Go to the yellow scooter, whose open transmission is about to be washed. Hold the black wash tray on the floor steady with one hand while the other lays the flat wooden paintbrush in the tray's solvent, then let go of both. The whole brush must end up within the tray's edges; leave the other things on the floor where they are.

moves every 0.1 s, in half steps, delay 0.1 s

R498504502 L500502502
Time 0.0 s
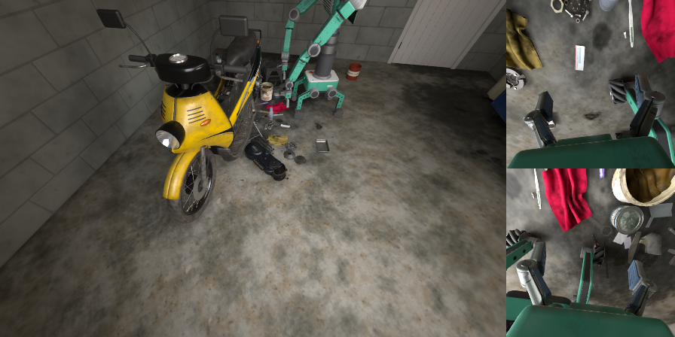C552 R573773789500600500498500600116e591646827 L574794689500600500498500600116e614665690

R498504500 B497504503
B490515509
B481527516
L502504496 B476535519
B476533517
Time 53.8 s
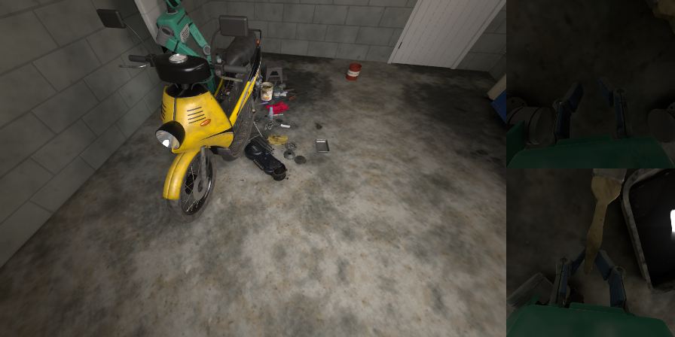C552 R392841743522597513561497421018e373705718 L383841784526597495516491402029e372716831

B520533421
B519531426
B517528434
B515525442
B512521451
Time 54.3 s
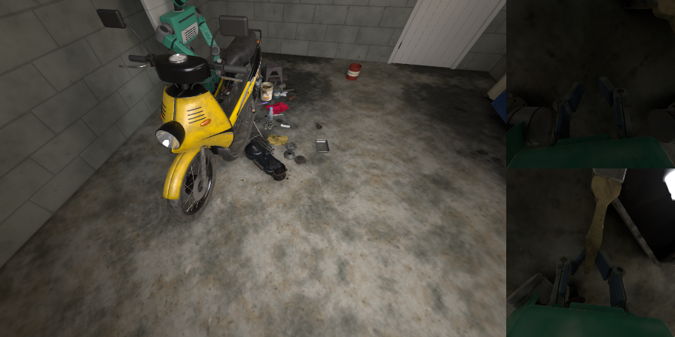C552 R391841738524597507540497408018e367706718 L392841779524597489492491401029e390716828

B510516462
B507511474
B504506485
hold
hold
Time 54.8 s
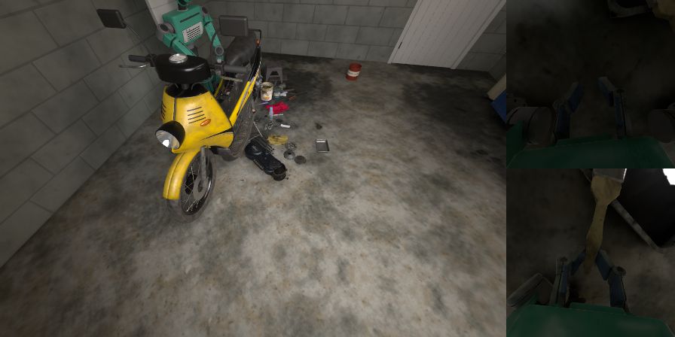C552 R390841735525597504528497404018e364706718 L396841776522597486480491402029e400716825

hold
B504499500
B515497501
B530493502
B544489503
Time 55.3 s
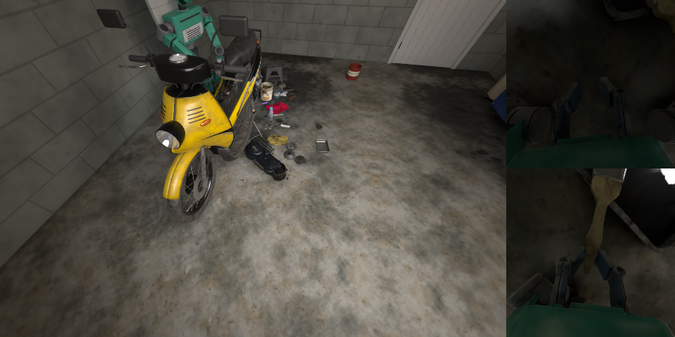C552 R393840733525597504528497404018e369706714 L399841774522596486480491402029e405716821

B553487504
B557486504
B554487504
B545490504
B532493503
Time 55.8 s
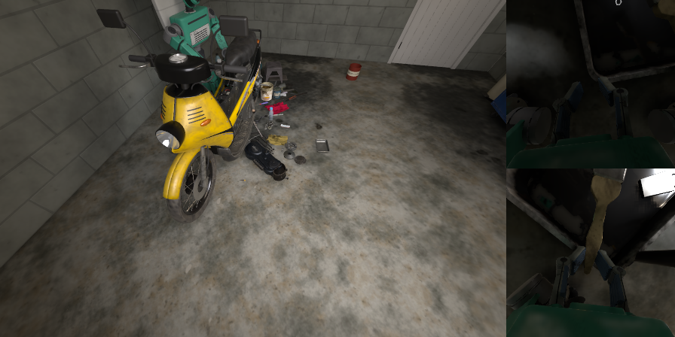C552 R415841716525597505530497405018e391705697 L421841757522597487481491402029e425716805

B517496501
hold
hold
hold
hold
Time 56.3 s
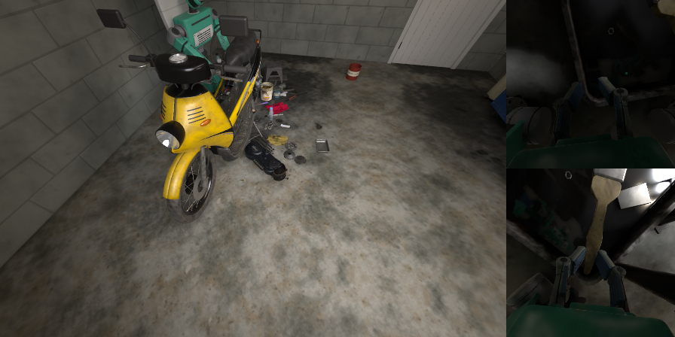C552 R420841712525597505530497405018e395705695 L426841754523597487481491402029e429716802

R498500504500498500500 L501508510500504500500
R497502510500494500500 L502518516500506500500
R497504512500492498500 L500526514
R497504510498494498500 L500524504
R497502506 L500514502
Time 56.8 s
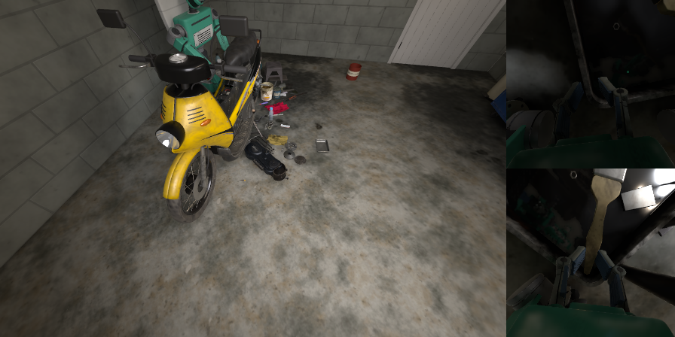C552 R419841714525597506533497406018e394706696 L426844756522597486479491403029e425718803

R500498504500498500500
L500498500
L500498500500500498472
hold
hold
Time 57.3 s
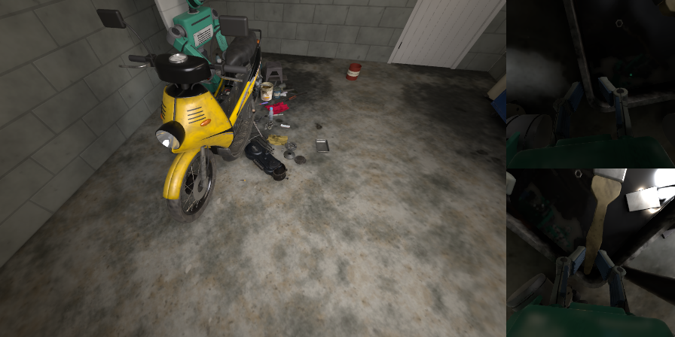C552 R419842715525597506535497406018e393707697 L426847756522597486479491403029e421720803

hold
hold
L500496500500502500500
hold
hold
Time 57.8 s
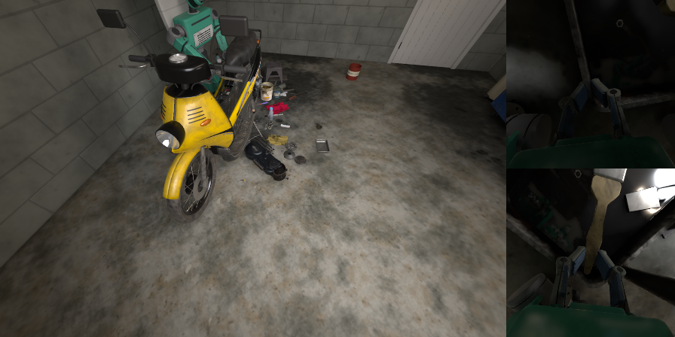C552 R419842715525597506535497406018e393707697 L426847756523596486480491403004e421720803

hold
R502514500
R502530498
R500536500
R500532498
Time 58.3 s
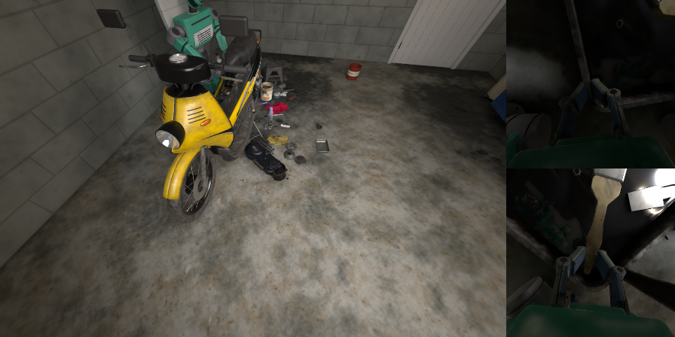C552 R419845715524597506535497406018e390711699 L426847756523596486480491402004e421720803

R498528500
R500520502
R502508502
R502500504500500500510
hold
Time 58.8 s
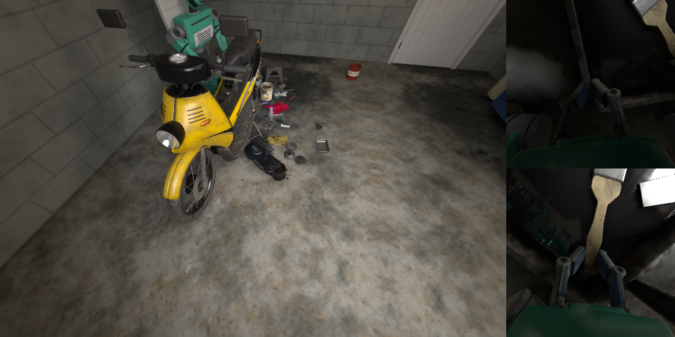C552 R420852715525597506535497406018e380719707 L426847756523596486480491402004e421720803

hold
hold
hold
hold
hold
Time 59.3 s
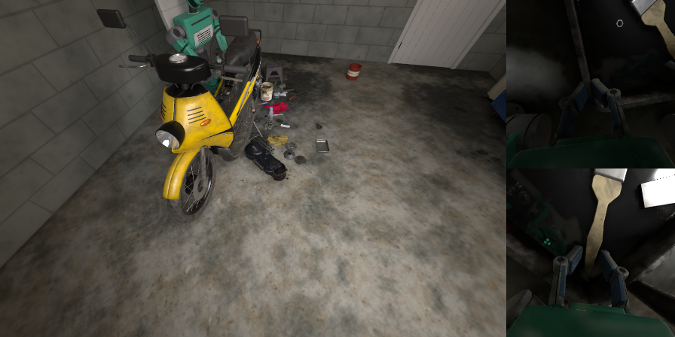C552 R419852715524597506535497406028e379720708 L426847756523596486480491402004e421720803

hold
hold
R497476494498502500500
R498452496
R506434503500500498500
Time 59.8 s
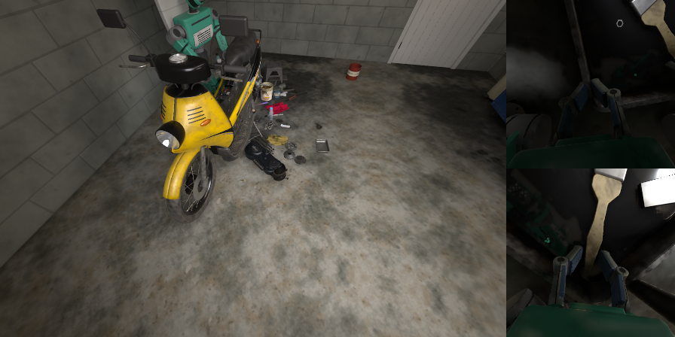C552 R419851714524597506534497406028e382718706 L426847756523596486480491402004e421720803

R499440506 L500498500500502500522
R500460502
hold
R500496500
L498496502
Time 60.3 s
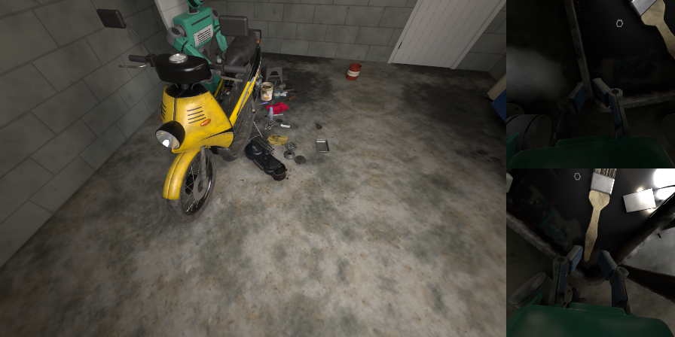C552 R419840715525597506534497406028e395705696 L426847756523596486479491403021e421720803

hold
L500494502
L502486500
L502476500
L500470500
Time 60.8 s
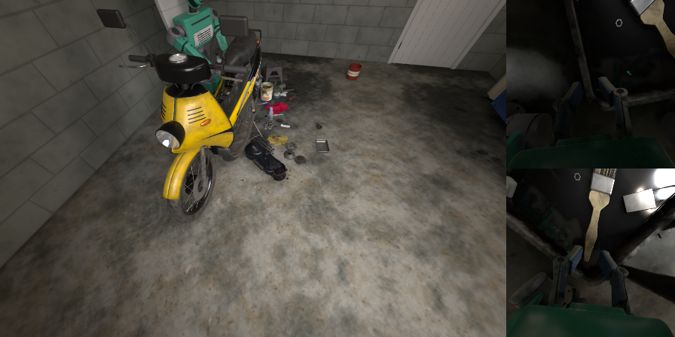C552 R419840715525597506534497406028e395705696 L426845756523596486479491403028e425718803

L500470500
L500478500
hold
hold
hold
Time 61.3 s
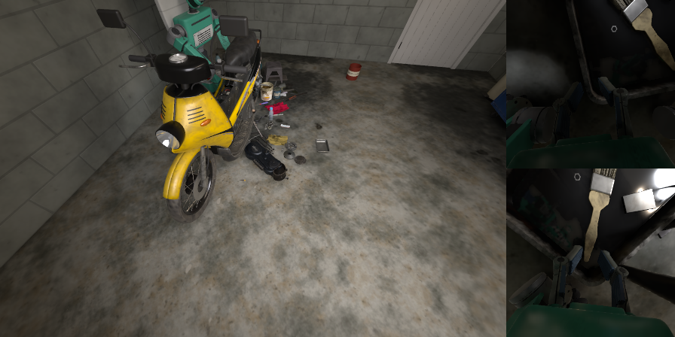C552 R419840715525597506534497406028e395705696 L426840756522596486479491403028e431715803

B497500500
B486500500
B470500500
B455500501
B446500501
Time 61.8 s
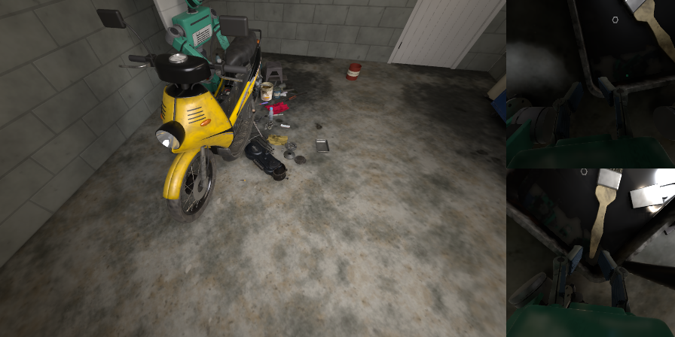C552 R414841717525597506534497406028e390705698 L421841758522597486479491403028e426716806

B441500501
B440500500
B445500500
B454500500
B468500500
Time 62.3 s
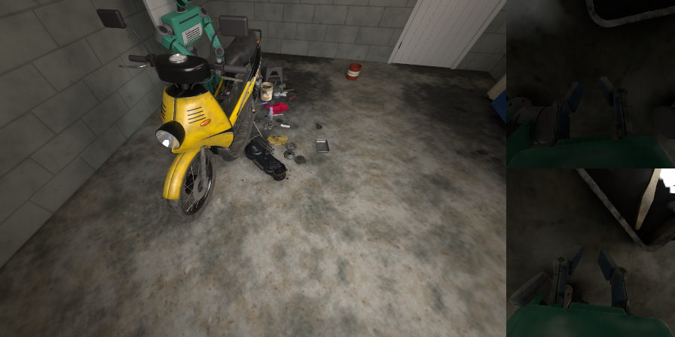C552 R386840730525597506535497406028e360705712 L393840771523596486479491403028e396716820

B484500500
hold
hold
hold
hold
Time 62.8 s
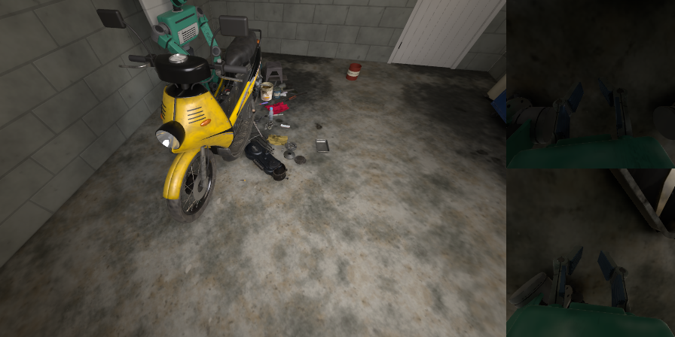C552 R381840733525597506535497406028e356705714 L387840774523596486479491403028e392716822

hold
hold
hold
hold
hold
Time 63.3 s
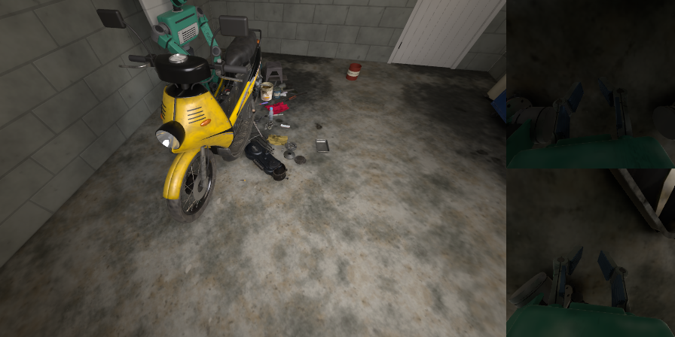C552 R381840733525597506535497406028e356705714 L387840774522596486479491403028e392716822

hold
hold
hold
hold
hold
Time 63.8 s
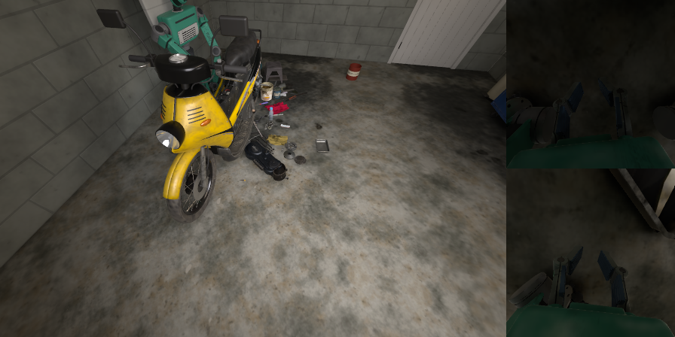C552 R381840733525597506535497406028e356705714 L387840774522596486479491403028e392716822

hold
hold
hold
hold
hold
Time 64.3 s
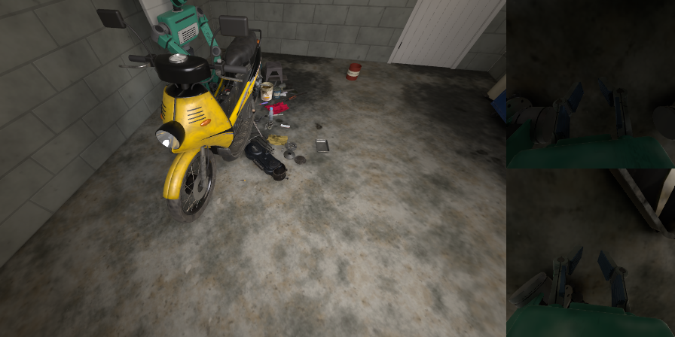C552 R381840733525597506535497406028e356705714 L387840774522596486479491403028e392716822

done
